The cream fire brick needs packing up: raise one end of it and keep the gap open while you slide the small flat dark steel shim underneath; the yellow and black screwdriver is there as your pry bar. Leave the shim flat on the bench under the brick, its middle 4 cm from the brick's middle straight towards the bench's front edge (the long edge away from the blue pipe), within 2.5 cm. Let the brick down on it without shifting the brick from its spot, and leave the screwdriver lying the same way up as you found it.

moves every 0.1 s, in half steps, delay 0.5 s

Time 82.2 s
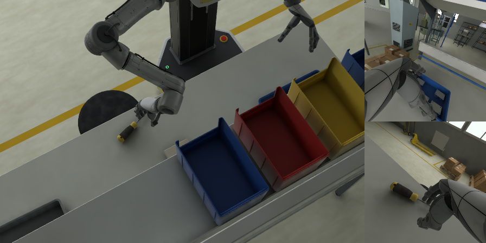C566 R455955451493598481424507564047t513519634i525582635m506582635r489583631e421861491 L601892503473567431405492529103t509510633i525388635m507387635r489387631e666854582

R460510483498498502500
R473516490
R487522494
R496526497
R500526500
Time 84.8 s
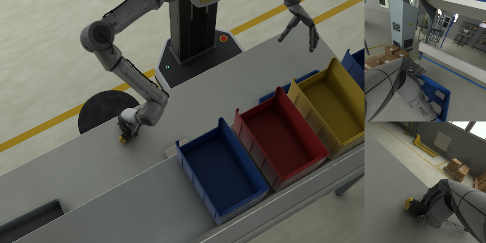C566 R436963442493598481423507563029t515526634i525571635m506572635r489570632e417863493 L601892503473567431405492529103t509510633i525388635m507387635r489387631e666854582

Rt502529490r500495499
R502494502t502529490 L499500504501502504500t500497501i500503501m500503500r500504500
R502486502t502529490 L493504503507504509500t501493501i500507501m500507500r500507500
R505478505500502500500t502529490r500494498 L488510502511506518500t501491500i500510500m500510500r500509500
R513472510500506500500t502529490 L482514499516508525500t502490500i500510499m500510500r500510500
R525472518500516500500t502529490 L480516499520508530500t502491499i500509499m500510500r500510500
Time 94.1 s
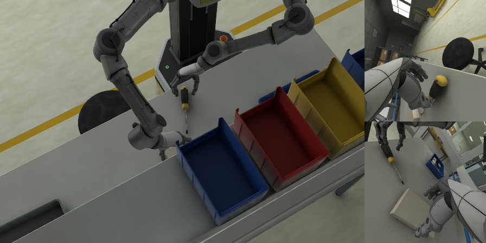C566 R485942412511597479590499544089t510498634i525603636m506603636r489604631e428864485 L495955484491583445599511500052t513483634i525415635m506415635r489414631e606887529

Rt497482495i499519491m500517493r500510497
Rt496471488i500532482m500527487r500524489 L502498502
Rt497472484i500529481m500530482r500532482
Rt498482487m500519487r500527481
Ri500507493m500510491
Rt500497496m500505495
hold
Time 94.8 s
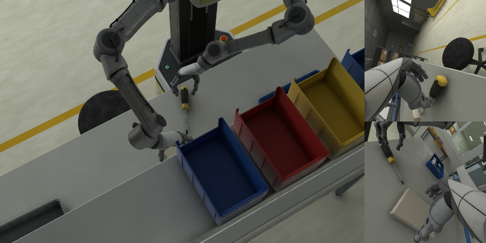C566 R485942412511597479590499544104t508485631i525618629m506615631r489611629e428864485 L495954484491583445599511500052t513483634i525415635m506415635r489414631e606887529

hold
L500502502t500498500i500502500m500503500r500502500
L500508500t500496500m500501500r500503500
L500514498t501489499i500506500m500503500
L501518496t500500501i500500501m500501500
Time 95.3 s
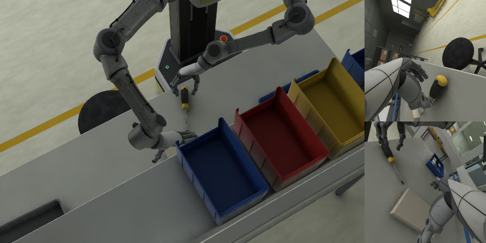C566 R485942412511597479590499544104t506461615i525643612m506642613r488643608e428864485 L495954484491583445599511500052t513483634i525415635m506415635r489414631e606887529

L501520496500502500500t500502500i500500501
L501522496i500499500
L501522494t500501500
L501520494
L500516498
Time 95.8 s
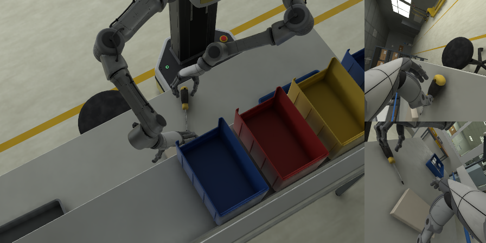C566 R485942412511597479590499544104t506461615i525643612m506643612r488643608e428864485 L495957483491583445599511500042t514477634i525419635m506417635r489417631e606889529

L500512500500502500500
hold
hold
L502498502
hold
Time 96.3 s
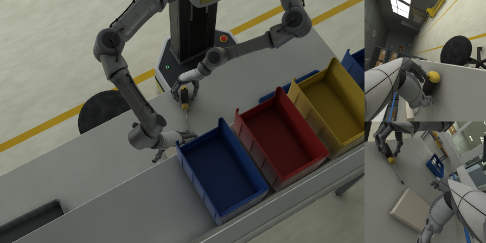C566 R485942412511597479590499544104t506461615i525643612m506643612r488643608e428864485 L495963481490583445599511499046t513481634i525418636m506418635r489417631e605894529

Lt500498500i500502500m500502500r500502500
Lt501495500i500506500m500505500r500505500
L500500502m500505500r500505500
Lt501495500i500506500m500505500r500505500
Lt501496500i500506500m500505500r500505500
Lt501495500i500506500m500505500r500505500
L502500502t501495500i500506500m500505500r500505500
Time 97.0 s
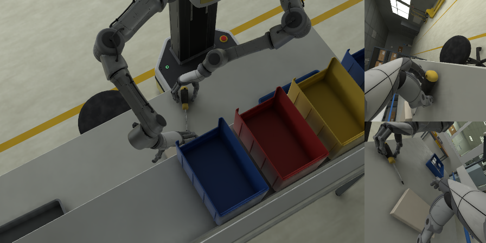C566 R485942412511597479590499544104t506461615i525643612m506643612r488643608e428864485 L495964481490583446599511499044t514480634i525419636m506419635r489418631e605895530

Lt501496500i500507499m500505500r500505500
Lt500501500i500502499m500505500r500505500
Lt501492498i500506498m500501499r500506500
Lt502479494i499512497m500503498
Lt503469490i498517495m500507497
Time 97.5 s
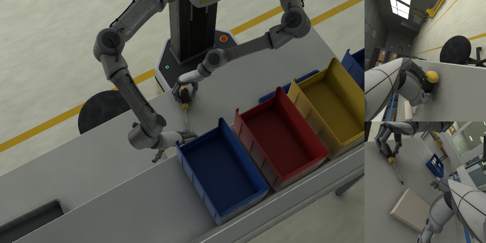C566 R485942412511597479590499544104t506461615i525643612m506643612r488643608e428864485 L495964481490583446599511498030t515473634i525427636m506427635r489427631e604895529

Lt503469489i498519494m500509497
Lt503470489i498520493m500510496
Lt503471489
Lt503471489
Lt503471489
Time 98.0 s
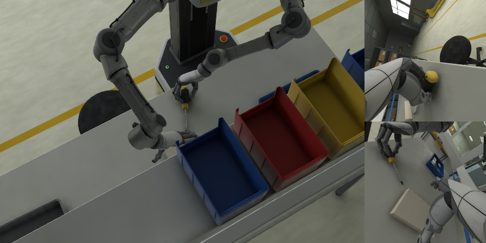C566 R485942412511597479590499544104t506461615i525643612m506643612r488643608e428864485 L495964481489583446599512498026t515471634i525429636m506429635r489435631e605895530

Lt503471489
Lt503471489
Lt503471489
Lt503471489
Lt503471489
Lt503471489
Lt503471489
Lt503471489
Lt503471490
Lt503471490
R501500504t500501501i500498502m500498502r500498502 L502500502t503471489
R507510509500498500500t501505503i500494505m500495505r500495505e511500494 L500492502502498500500t503471489
R514522516500496502500t501508507i500491508m500492508r500491508e511504492 L500482500504496503500t503471489
R520536526500492502500t501511509i500490509m500490509r500490509 L501472496507496509500t502474491i498518494
R523546530500490500500t501511508i500490509m500489509r500489509 L505470493507500517500t501480494i498515496m499508497
R519546523t500504504i500496504m500495505r500495504 L506476489508504526500t502478493
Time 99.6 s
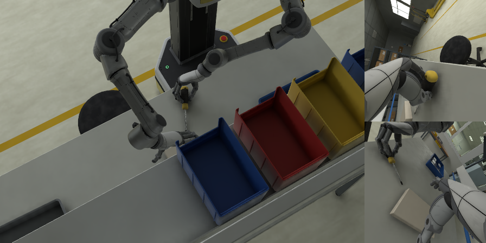C566 R485942412511597479590499544104t506461615i525643612m506643612r488643608e428864485 L495964481489583446599512499024t515470634i525429636m507429635r489435631e605895530

R512538514t500501501i500495504m500495504r500495504 L508486485507508534500t502475492i497517495m499509497
R505534507498498500500r500498502 L509496483506508537500t503472490i497519494m500510496
R501532504t500501500 L511502482506508537500t503470489
R499530504 L508506485505506531500t503470489
R499528504t500501500e516514488 L508506491502504523500t503470489
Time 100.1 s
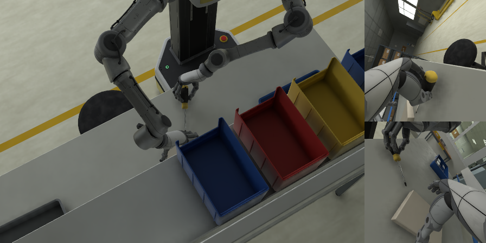C566 R489950417512597479587500549104t507474625i525629624m506629625r489629621e429866484 L495959479483585450598520501025t515470634i526429636m507429635r489435631e607894530

R499522504t499498499i500499500e516512488 L505504497500502512500t503470489
R502514502t500501500i499500500 L502500500t503471489
Ri500501500 Lt503471489
Ri500501500 L499498504t503471489
Lt503471490
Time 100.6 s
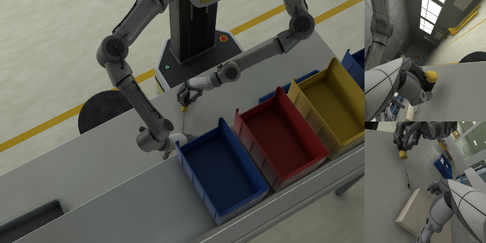C566 R490960417512597479587500550104t507476626i525626627m506626627r489627623e430870482 L496959475456579457588547497024t515470634i525429636m507429635r489435631e614910536

Lt503471490m499511496
Lt503471490
Lt503471489
Lt503471489
L499498504t503471489
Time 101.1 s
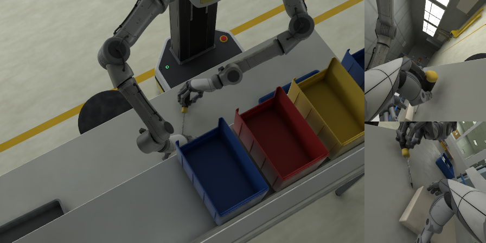C566 R490963417512597479587500550104t507477626i525626627m506626627r489627623e431872481 L496959474453577457586550496024t515470634i525429636m507429635r489435631e614914538

Lt503471490
Lt503471490i498520493
Lt503471490
Lt503471490
Rt500503501i500495503m500496502r500496503 Lt503471489
Rt501505501i500493504m500495503r500495504 Lt503470489
Rt501504502i500494504m500495504r500494504 Lt503470489
Rt500504502i500495503m500496503r500494504 Lt503471490
Rt500504502i500494503m500495503r500494503 Lt503471490
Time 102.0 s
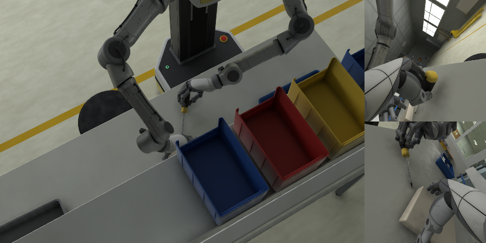C566 R490963417512597479587500550104t507477626i525626627m506626627r489627623e431872481 L496959474453577457586550496024t515470634i526430636m506429635r489435631e614914538

Rt500501500i500494503m500495503r500493503 Lt503471489
Rt500501501i500499500m500495503r500494502 Lt503470489
Rt500503502m500495502r500495501 Lt503470489
Rt500504503m500494501r500496500 Lt503471490
Rt501505503i500501500m500495500r500499500 Lt503471490
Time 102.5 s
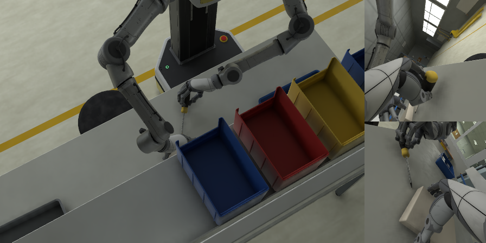C566 R490963417512597479587500550104t508482628i525619632m506620632r489620628e431872481 L496959475453577457586550496024t515470634i526430636m506429635r489435631e614914538

Rt501506502m501500500 Lt503471489i496519493
Rt500509502i500498500m500498500r500497501 Lt503470489
Rt500520504i500490503m500493501r500495501 Lt503470490
R501498504t500531504i499484504m500488501r500493502 Lt503470489m500510496
Rt500533503i499484503m500487501r500492502 Lt503470489
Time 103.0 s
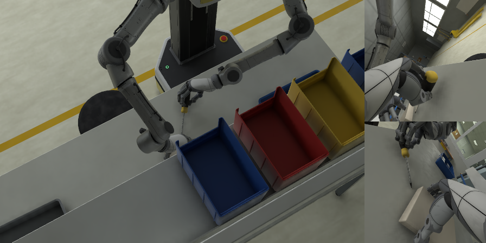C566 R490963417512597479586500550104t508486631i525616632m506613635r489612631e431872481 L496959475453577457586550496024t515470634i526430636m506429635r489435631e614914538

Rt500533503i499485503m500487501 Lt503470489
Rt500533503i500487503 Lt503470489
Rt500533503 Lt503470489
Rt499533503 Lt503470489
R501498504t499533503 Lt503470489
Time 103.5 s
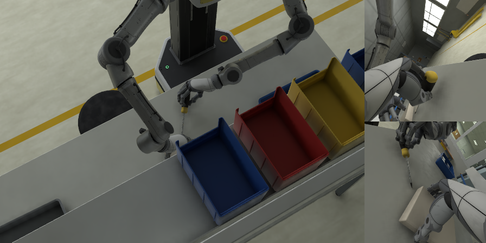C566 R490963417512597479586500550104t509490633i524613633m506612635r489612631e431872481 L496959475453577457586550496024t515470634i524430636m506430635r489435631e614914538

R501494504502500500500t499533503 Lt503470489
R501490504t499533503 Lt502470489
R502486502504500503500t499533503 Lt502470489
R502480502504500503500t499533503 Lt502470489
R502478502506500503500t499532503 Lt502470489
R502478502t499532503 L500498502t502470489
R502482502502500500500t499532503 L500500498498500500500t502470489
R502484502t499532503 L499504494496500501500t502470489
Rt498532503 L498506488496498501500t502470489
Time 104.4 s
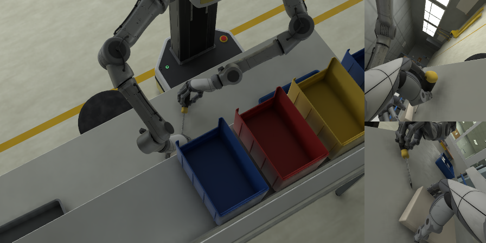C566 R490962417511597481586500550104t509490633i525613633m507612635r489612631e432871481 L496959474453577457586550496024t515470634i524430636m506430635r489435631e614914538

Rt498532503 L497504481496498501500t502470489
Rt498532503 L498502473496498499500t502470489
Rt498532503 L499500469t502470489
Rt498532503 L499498467t502470489
Rt498532503 L499496467t502470489
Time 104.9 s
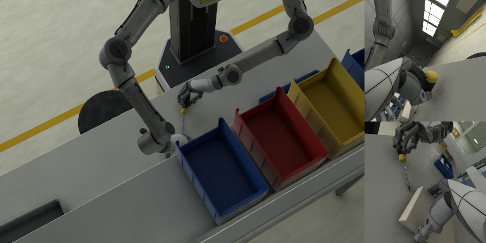C566 R490959417510598484586500550104t509490633i525613633m507612635r489612631e433870480 L496960473453577456586550496024t515470634i524430636m506430635r489435631e613915538

Rt498532503 L499496467t502470489
Rt498532503 L499496471t502470489
R501496504t498532503 L499498480t502470489
R501498504t498532503m499486501 L498496489t502470489
R501500504t498532503 L501496496t502470489
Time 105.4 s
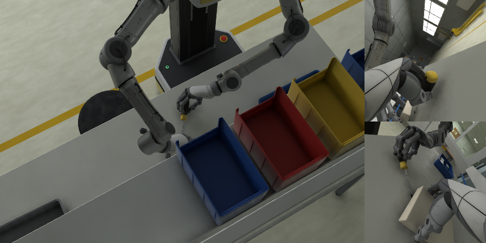C566 R490959417510598484586500550104t509490633i525613633m507612635r489612631e433870480 L495961466453576454586550496024t515470634i524430636m506430635r489435631e609915536

Rt498532503i500487503 Lt502470489
R499496504t498532503 Lt501470489
Rt497532503 Lt501470489
Rt497532503 Lt501470489i498519494
Rt497532503 Lt501470489
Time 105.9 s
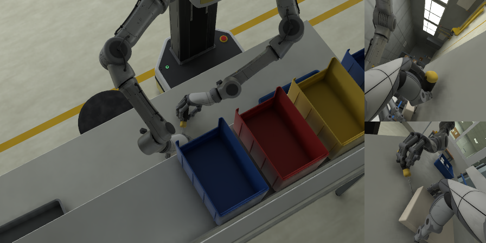C566 R490959417510598484586500550104t509490633i525613633m507612635r489612631e433871480 L494961459453576454586551496024t515470634i524430636m506430635r489435631e603912534

R501496504500500500500t498516503i500494502m500493501r500496501 Lt501470489
Rt500501500i500500501m500500501r500500501 Lt501470489
Rt500499500i500501500m500501500r500501500 Lt501470489
Ri500500499m500501499 Lt501470489
Ri500500499r500501499 Lt501470489
Rt500501500i500501499m500501499r500502499 Lt501470489
Rt500497498i500505497m500505497r500505497 Lt501470489
Rt499490494i500510494m500508495r500508495 Lt501470489
